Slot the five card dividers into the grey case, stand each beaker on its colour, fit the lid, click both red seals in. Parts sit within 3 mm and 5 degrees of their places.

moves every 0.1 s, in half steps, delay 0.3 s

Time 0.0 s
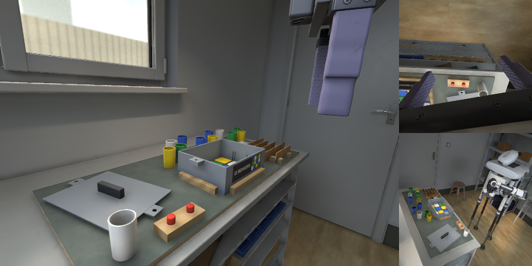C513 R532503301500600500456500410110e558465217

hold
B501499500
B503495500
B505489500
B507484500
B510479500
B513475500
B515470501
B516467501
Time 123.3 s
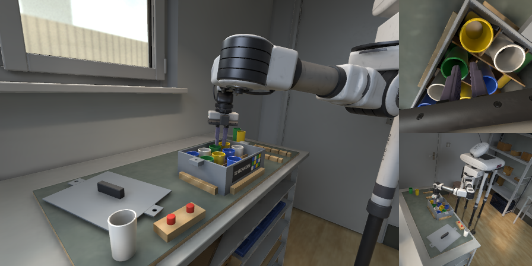C513 R521551435497600500600503505017e518487345

R541500599500500497500
R542512604
R544512605500500497500
R545512604
R544514602502500496500
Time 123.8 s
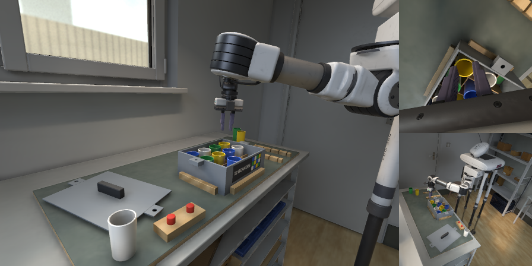C513 R530542456499600500600501505025e516481364

R544514602
R544514602
R542514604502500499500
R542514604502500496500
R540514598
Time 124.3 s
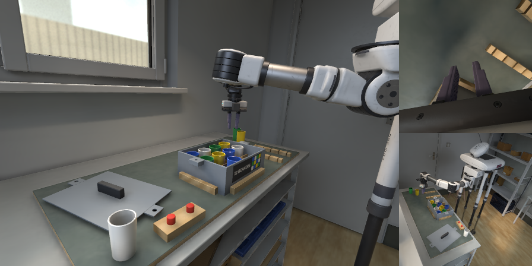C513 R543546484502600500600498505025e519484394

R536516588502502499500
R527514564502500499500
R514512538502500499500
R504506517
hold
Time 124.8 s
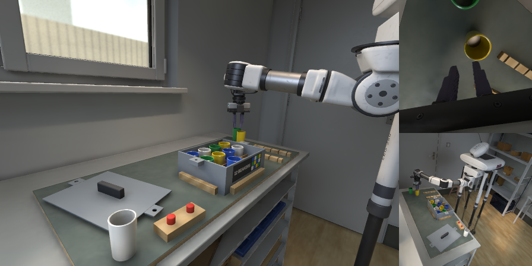C513 R554550510504600499600496505025e531488420

hold
hold
R499510498
R499522498
R499536498
R499544498
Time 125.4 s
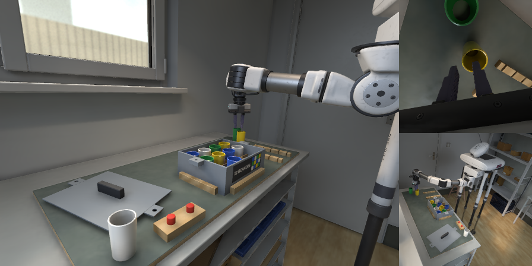C513 R555551513505600500600495505025e534489425

R500538500
R498526501500500500476
R500514500
hold
R500500500
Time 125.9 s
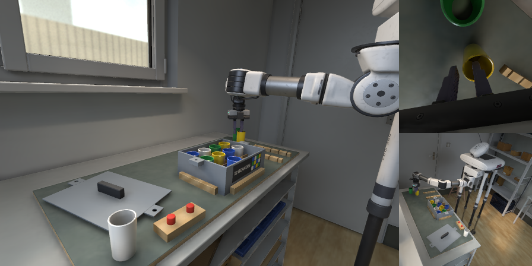C513 R555560513505600500600495505025e534494425

hold
hold
hold
hold
hold
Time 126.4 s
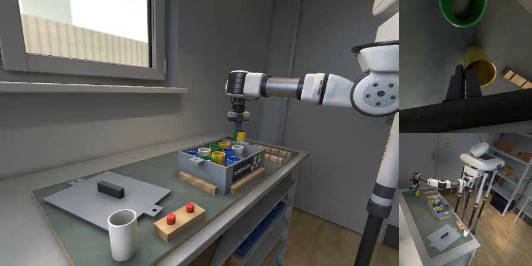C513 R555562513505600500600495505005e534495425

R500486500
R500470500
R499444493
R497422481
R492418460e476464460
R488428434
R482448412
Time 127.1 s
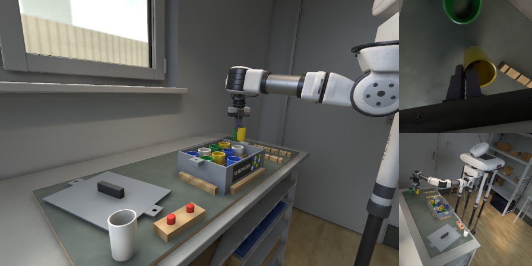C513 R554553512504600500600496505005e534491424

R481466402
R482480397
R479486394
R479488394
R481488392
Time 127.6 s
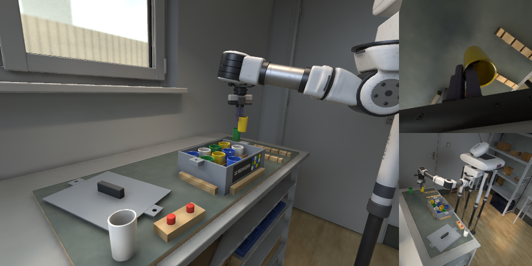C513 R550538491504600501600496505005e524483407

R482490394
R482490394
R479490394
R479488394
R479488394e509510386
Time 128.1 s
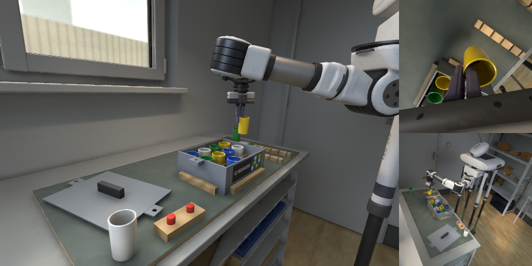C513 R545535463504600501600496505005e517480379

R481490392
R479494394
R480498395
R483508401
R485518415
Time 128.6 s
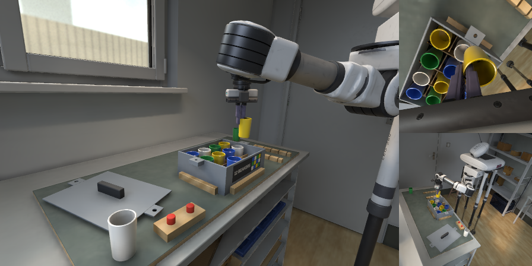C513 R539532434504600501600496505005e518480348

R490524445
R495526473
R498516491
hold
hold
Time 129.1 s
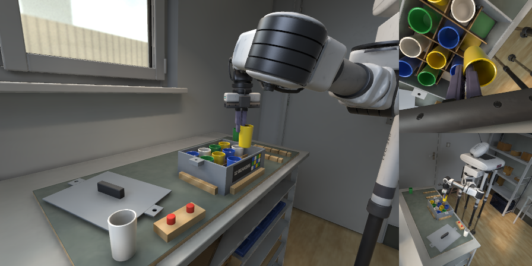C513 R535535413505600500600495505005e527485324

R501514502
R503534503
R503562503
R501582502
R500580500
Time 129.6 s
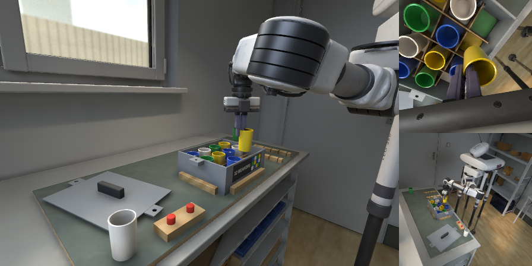C513 R535539413504600500600496505005e528487322

R500566500
R500546500e499530498
R500530500500500500511
R500514500
R500506500
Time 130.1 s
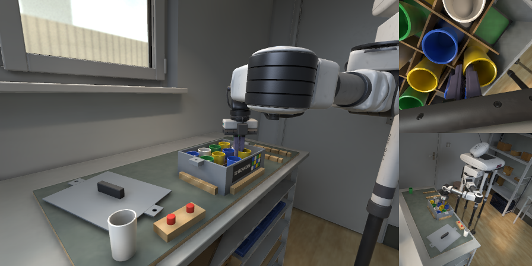C513 R535558413505600500600495505005e527495323

R500504500
hold
hold
hold
R500486500
R500468500
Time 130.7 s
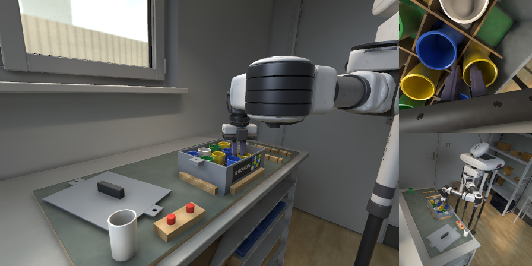C513 R536561413505600500600495505016e527498323

R499440498500498500500
R493420492500496500508
R477424470500490500500
R458440446500482500500
R443470428500474503500
